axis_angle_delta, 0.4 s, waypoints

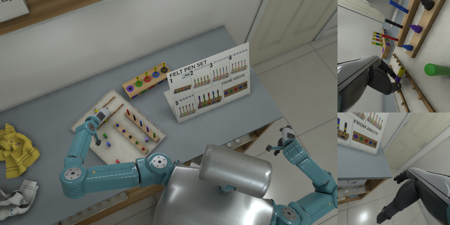R 463 -193 137, 0 0 -100, 100 0 0, 96, tips 15 -12 123, 21 106 124, 4 106 125. L 286 644 33, 21 45 -87, -94 34 -5, 3, tips 15 -33 124, 16 -58 125, 6 -44 70. Base. Camera -74 121 1384, 35 15 -93, 40 -92 0

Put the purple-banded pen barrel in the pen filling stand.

right position: 0.0 0.0 0.0
left position: 1.0 -0.4 3.3; rotation: -0.77 -0.32 0.55 14.3; gripper: 0.0; thumb: 0.1 -0.8 -0.2; index: 0.1 0.8 -0.3; middle: 0.0 0.0 -0.5
